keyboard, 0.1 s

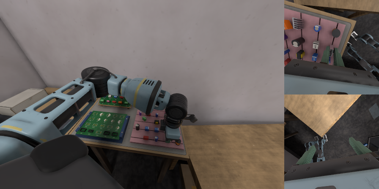R 423 250 -95, 0 100 0, 85 0 -53, 110. L 122 435 242, 1 100 0, -13 0 -99, 14. Base. Head 32 36. Camera 468, 0 59 81, 100 0 0

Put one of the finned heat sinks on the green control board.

L> a4 r14 w2 x7
